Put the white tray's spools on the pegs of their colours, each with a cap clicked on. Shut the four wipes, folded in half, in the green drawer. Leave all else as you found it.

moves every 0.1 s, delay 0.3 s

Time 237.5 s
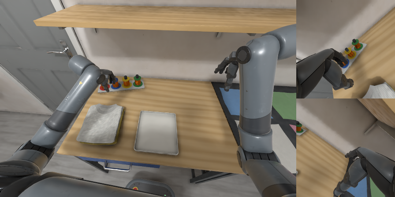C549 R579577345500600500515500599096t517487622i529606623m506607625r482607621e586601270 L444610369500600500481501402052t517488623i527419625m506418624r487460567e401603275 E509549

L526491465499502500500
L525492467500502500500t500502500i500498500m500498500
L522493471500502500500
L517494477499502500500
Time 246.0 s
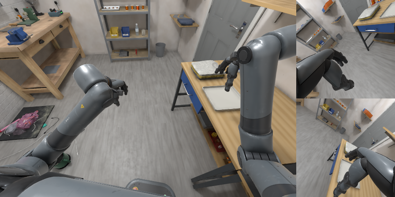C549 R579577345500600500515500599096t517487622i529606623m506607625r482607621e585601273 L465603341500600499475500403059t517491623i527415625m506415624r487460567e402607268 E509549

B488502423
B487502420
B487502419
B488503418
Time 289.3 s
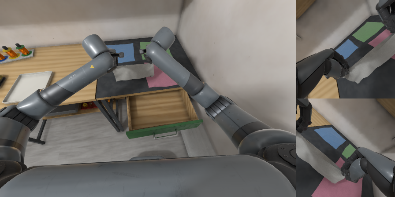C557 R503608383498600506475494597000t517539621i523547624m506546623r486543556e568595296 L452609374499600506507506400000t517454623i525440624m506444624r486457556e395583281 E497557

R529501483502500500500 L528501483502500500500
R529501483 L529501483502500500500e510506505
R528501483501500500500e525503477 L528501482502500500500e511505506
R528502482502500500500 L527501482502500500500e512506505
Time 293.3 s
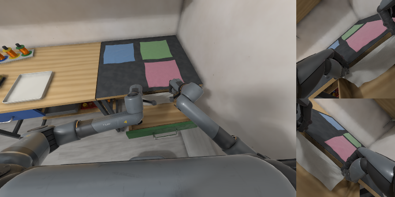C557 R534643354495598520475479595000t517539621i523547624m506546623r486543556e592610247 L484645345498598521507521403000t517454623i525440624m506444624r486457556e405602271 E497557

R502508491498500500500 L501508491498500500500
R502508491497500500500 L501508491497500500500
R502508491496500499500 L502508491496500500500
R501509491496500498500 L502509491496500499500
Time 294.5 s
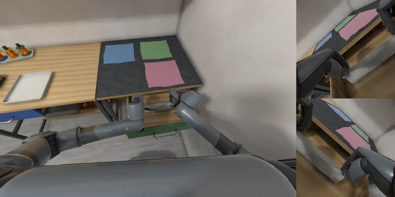C557 R536654343498600507475493597000t517539621i523547624m506546623r486543556e593610242 L486655334499600507508507401000t517454623i525440624m506444624r486457556e407605267 E497557

L500502499
R500500499
hold
hold
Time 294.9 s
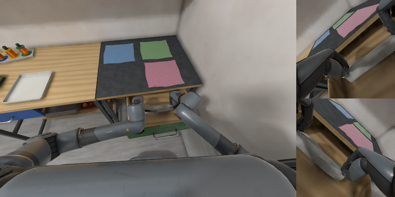C557 R536657341500600502475498597000t517539621i523547624m506546623r486543556e594610241 L487658331500600503508503400000t517454623i525440624m506444624r486457556e407605266 E497557

R501502498499500500500 L500501498499500500500
R501504497498500499500 L501503497498500500500
R501505495497500499500 L501505495497500500500
R501506494496500499500 L501507494496500500500e500500501
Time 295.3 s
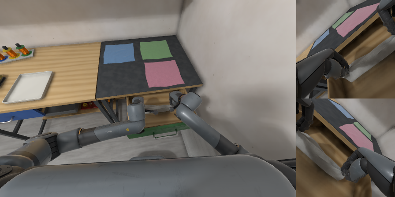C557 R536657340500600502475498597000t517539621i523547624m506546623r486543556e594610241 L487658331500600502508502400000t517453623i525440624m506444624r486457556e407605266 E497557

R501507493496500499500 L501508493496500500500e500500501
R501508493496500499500 L501507493496500500500
R501508493495500499500 L501507493496500500500
R501507493495500499500 L501507493496500499500
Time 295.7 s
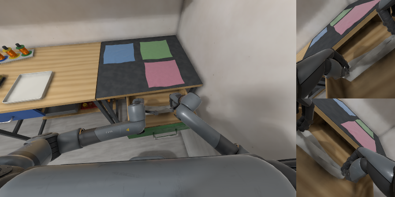C557 R537659338501600497475503597000t517539621i523547624m506546623r486543556e594610241 L487661329500600497508497400000t517453623i525440624m506444624r486457556e407606266 E497557

R501507493496501499500 L502508493495500499500
R501507493496501499500 L501508494495500500500
R501507493495500499500 L501507494495500500500
R502507493495500498500 L501507493495500500500
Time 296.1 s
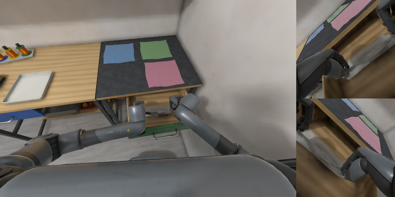C557 R537663334502600491475510596000t517539621i523547624m506546623r486543556e594610241 L488664326501600491508491401000t517454623i525440624m506444624r486457556e408606266 E497557

R501508494495500498500 L501507493495500500500
R501508494496500499500e502498503 L501508493496500499500
R501507493497500499500 L501508494497500499500
R501507492497500499500 L501507493497500500500
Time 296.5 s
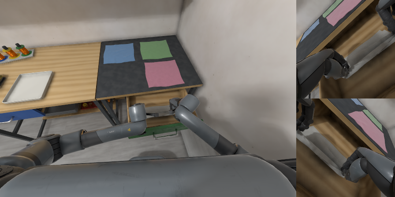C557 R538665331504599485476516596000t517539621i523547624m506546623r486543556e594610241 L488667323501599485508485401000t517453623i525440624m506444624r486457556e409607265 E497557

R501508492496500500500 L502507493496500500500
R501508493496500500500 L502507493496500500500
R502507494497500499500 L501507494497500500500
R501506495497500499500 L501507494497500500500
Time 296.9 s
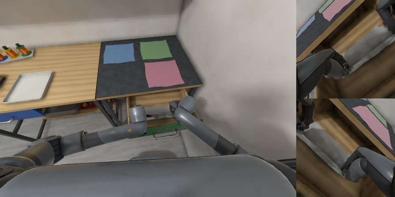C557 R538669328506598479476522595000t517539621i523547624m506546623r486543556e594609242 L489671319502598479508479403000t517453623i525440624m506444624r486457556e409608264 E497557

R501505496497500499500 L501505495497500499500
R501503497 L500503497
R500501498 L500502499499500500500
hold
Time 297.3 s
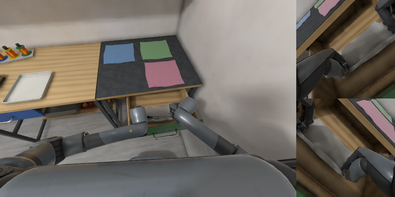C557 R539672325507597475476526594000t517539621i523547624m506546623r486543556e594609242 L489673317502597474508474404000t517453623i525440624m506444624r486457556e410609264 E497557

hold
hold
R500500500499500500500
R500501499498500500500 L500500499499500500500
R500501498497500499500 L500500498497500500500
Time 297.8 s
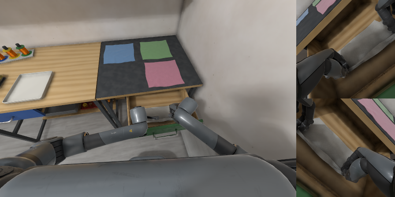C557 R539673325507596473477528593000t517539621i523547624m506546623r486543556e594609242 L490674316502596472507472404000t517453623i525440624m506444624r486457556e411609263 E497557

R501501496495500499500 L500500498496500500500
R501501496494500499500 L500501498495500500500e500498505
R501501496494500498500 L500502498495500499500
R500501496494499498500 L500501498495500499500
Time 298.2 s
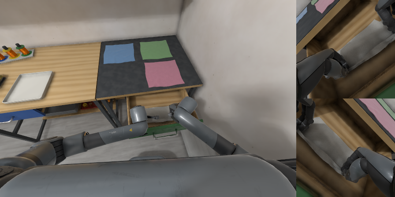C557 R539673324508595470477531592000t517539621i523547624m506546623r486543556e594610243 L490674315502595470508470405000t517453623i525440624m506444624r486457556e411609264 E497557

R500501496494499499500 L500501498495500500500
R500502496495500499500 L500501498495500500500i499514495
R501501497495500499500 L500501498496500500500
R501501497495500499500 L500501498496500500500
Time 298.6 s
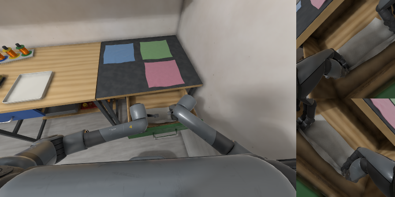C557 R539673322510592462477540589000t517539621i523547624m506546622r486543556e593610245 L490675314503593463507463407000t517453622i525440624m506444624r486457556e411608265 E497557

R500501498497500499500
R500501498498500499500 L500501499498500500500
hold
hold
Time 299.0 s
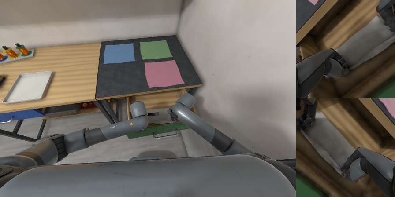C557 R540674320511589456477546586000t517539621i523547624m506546622r486543556e592610248 L490675313503591458507458410000t517453622i525440624m506444624r486457556e412608266 E497557

hold
R500499500 L500500500
R500498501 L500499500
R500497501 L500497500
R500497501t503522491 Lt504474486
R500498500t502515495i499494497m500497497r500499503 L499498501t502484492i499509497m500507496r500501502
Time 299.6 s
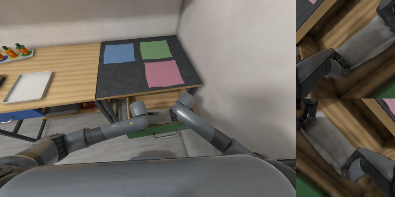C557 R539674320512588454478547585000t517539621i523547624m506545622r486543556e592610248 L490675313503590456507456410000t517453622i525440624m506444624r486457556e412608266 E497557

Rt501500500i501508501m500510501r500499505 Lt500504498i500501499m500497499r500501505
Rt500489502i502517501m500518502r500498509 Lt500517501i500495501m500491501r500502509
Rt500486503i501516501m500518502r500498508 Lt499520501i501493501m500489501r500501508
Rt500488502i501513500m500513501r500499505
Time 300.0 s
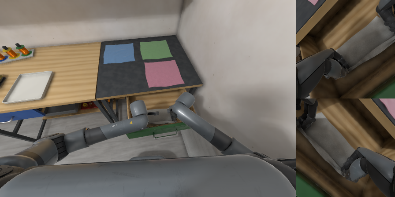C557 R539673320512588454478547585000t517539622i523547624m506546623r486542557e592610248 L490674313503590456507456410000t517453622i525440624m506444624r486457556e412608266 E497557

Rt500495501r500500502 Lt500507501i500498500m500497501
Rt500499500i500502500m500502500
Lr500501501
hold
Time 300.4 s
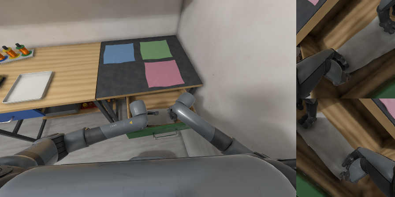C557 R540673320512588454478547585019t517528624i525564625m506564624r487540566e592610248 L490674313503590456507456410021t517471623i525434625m506434624r487459566e412608266 E497557

Rm500500501
Ri500501500
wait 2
R500494503502500501500i500502500m500502500 L500495502501500500500i500499500
R499488507504500501500t500499500i500503500m500503500 L500488504503500500500t500501500i500498500m500499500
R498481512505500501500i500502500m500502500 L499481508504500500500
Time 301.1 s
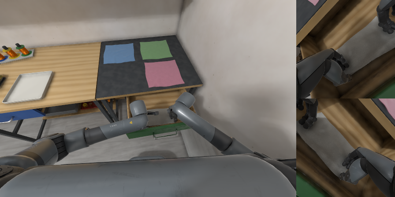C557 R540673320512588454478547585022t517527624i525566625m506566625r487540566e592610248 L490674313503590456507456410023t517473624i525434625m506434625r487460567e412608266 E497557

R497475515506500501500t500497500m500502500 L498476510504500500500t500502500i500498500m500498500
R497472516508500502500i500501500 L498473512506500500500t500502500m500498500
R497472515509500503500i500502500m500502500 L498473512508501501500i500499500e494493507
R498472514509500503500t500498500i500502500m500502500 L497472513509500501500t500503500i500498500m500497500e494492508
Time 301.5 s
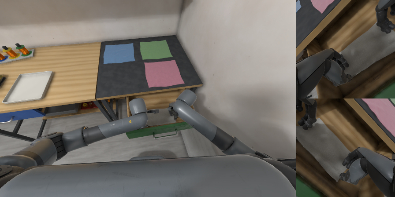C557 R539667324510591460477542588025t517527624i525568625m506568625r487540566e593609249 L489668316503592460507460409025t517474624i525432625m506433625r487460567e411607267 E497557

R498473514509500502500t500498500i500502500 L497472513509500501500t500502500
R498474513509500502500t500497500i500502500m500502500 L497474513509500501500t500503500i500497500m500497500
R498477512508500502500 L498477511508500501500
R499482509506500501500i500502500m500502500 L499482509506500500500t500502500i500498500
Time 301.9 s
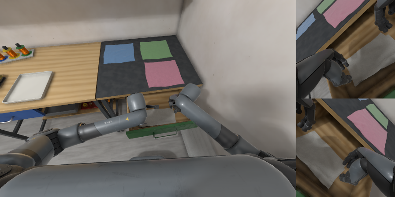C557 R538655331507596472476529593030t517524624i526570625m506570625r487540566e594608250 L488656322502596471508471405029t517476624i526430625m506430625r487460567e409605269 E497557

R499487506504500501500 L499487506504500500500
R499494503 L499494503502500500500m500499499
R499498501
hold
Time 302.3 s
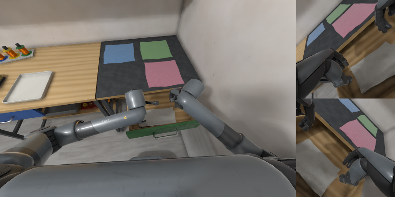C557 R537646336505598482475518595034t516522624i526572625m506572625r487540566e595608250 L488647327502598482507482402034t517478624i526428625m506428625r487460567e407603271 E497557

L500500500
R500501499t500501500m500499500
R500505498499500500500i500498500m500498500
R499510495498500499500t500504500i500497500m500497500
R498515493496500499500i500498499m500498499
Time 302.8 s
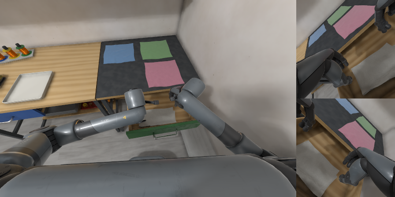C557 R537645336504598483475518595035t516522624i526573625m506573625r487540566e595608250 L487646327502598483507483402035t517479624i526428625m506427624r487460567e407602271 E497557

R498519491494500498500t501512498i500495499m500495498r500500498
R497521490493500498500t500504500i500496500m500495500r500500501
R497522489493500499500t500503500i499495501r500500501
R497522490493501499500t500501501m500497501
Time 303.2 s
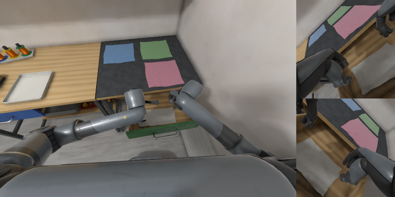C557 R536650334505598479476522594028t517525624i526570624m506570624r487540566e595608250 L487646327502598483507483402035t517479624i526428625m506427624r487460567e407602271 E497557

R497522490494501498500t500503500i500496500m500495500
R498521491495500498500t500504500i499494500m500495500
R499522493496500499500t500504500m500495500
R499521496t500504499i500498499m500498499r500500499
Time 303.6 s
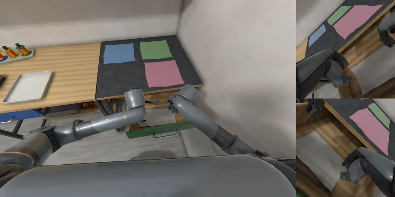C557 R535659329507595469477532592018t517530624i525565625m506565625r487540567e593609250 L487646327502598483507483402035t517479624i526428625m506427624r487460567e407602271 E497557

R500519499499500500500t501513496i500494497m500494497r500500497
R500516500t500501500i500498500m500499500r500500499
R500511500t501506498i500495499m500496499r500500499
R500505500t501510496i499493498m500495498r500500497
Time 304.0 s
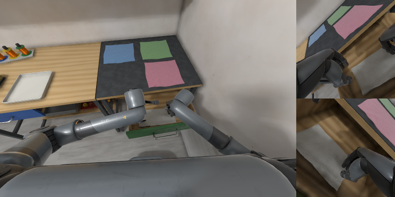C557 R534668327509593464477537590008t517535623i525560624m506559624r487540566e591611250 L487646327502598483507483402035t517479624i526428625m506427624r487460567e407602271 E497557

Rt500496501i500502501m500502501r500500502
R500500500m500503502r500500502
hold
Ri500501500
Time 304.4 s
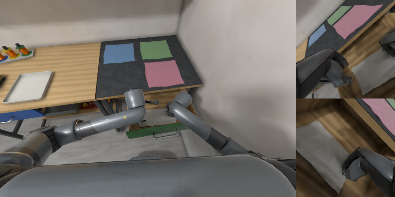C557 R535672327509593464477537590000t518543621i524555623m506554622r487540564e590611250 L487646327502598483507483402035t517479624i526428625m506427624r487460567e407602271 E497557

hold
hold
R500501500
hold
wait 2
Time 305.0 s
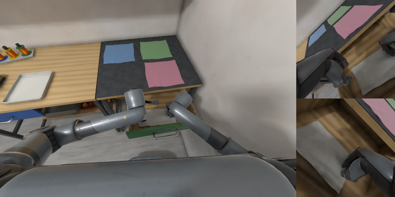C557 R535672327509593464477537590006t517536623i525558624m506558625r487540566e590611250 L487646327502598483507483402035t517479624i526428625m506427624r487460567e407602271 E497557

R500501500
hold
hold
hold
hold
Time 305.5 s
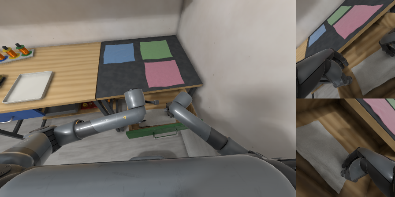C557 R535673327509593464477537590006t517536623i525558624m506558625r487540566e590611250 L487646327502598483507483402035t517479624i526428625m506427624r487460567e407602271 E497557

R500501498
R500501497
R501501496
R501500495
R501500495
R501501496
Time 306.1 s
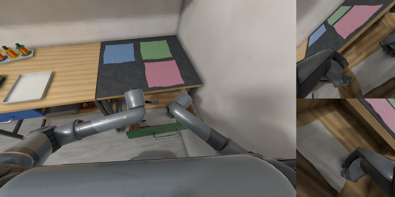C557 R535673326509593464477537590006t517536623i525558624m506558625r487540566e590611249 L487646327502598483507483402035t517479624i526428625m506427624r487460567e407602271 E497557

R501501496
R501501495
R501501495
R501501495
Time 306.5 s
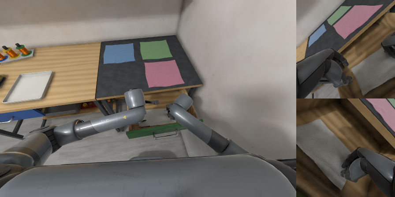C557 R535673324509593464477537590006t517536623i525558624m506558625r487540566e590611247 L487646327502598483507483402035t517479624i526428625m506427624r487460567e407602271 E497557

R500500496
R500500498
hold
hold
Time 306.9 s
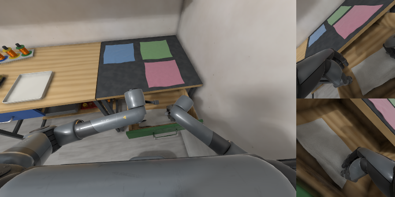C557 R535674322509593464477537590006t517536623i525558624m506558625r487540566e591611246 L487646327502598483507483402035t517479624i526428625m506427624r487460567e407602271 E497557

R500500499
R500501498498500499500
R500501497497500499500
R500501498497500499500
R501501498497500499500
R501501497496500499500
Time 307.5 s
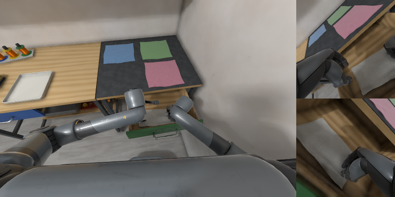C557 R535674321509592463477538590006t517536623i525558624m506558625r487540566e591611245 L487646327502598483507483402035t517479624i526428625m506427624r487460567e407602271 E497557

R500501497496500499500i500501501m500501500
R500500497496499499500
R500500497497499499500
R501501497497500499500i500502501
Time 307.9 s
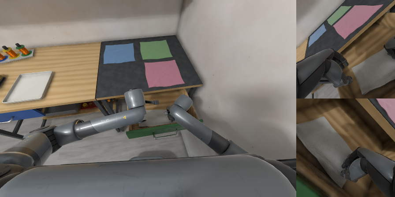C557 R536674320511590459478543588006t517536623i524558624m506558624r487540566e591611247 L487646327502598483507483402035t517479624i526428625m506427624r487460567e407602271 E497557

R501501497497500499500
hold
Ri500502500
hold
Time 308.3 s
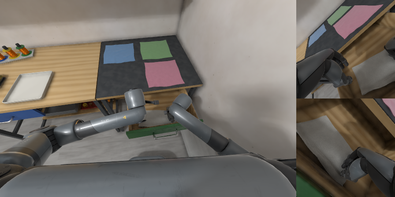C557 R536674319512588455478547586006t517536623i524558625m506558624r487540566e590611248 L487646327502598483507483402035t517479624i526428625m506427624r487460567e407602271 E497557

R500501500m500500501
R500497501t500499501i500503501m500501501
R500492502m500502501
R500486504501500501500t500497500i500504500m500504500
R501480508503500501500i500502499m500503499
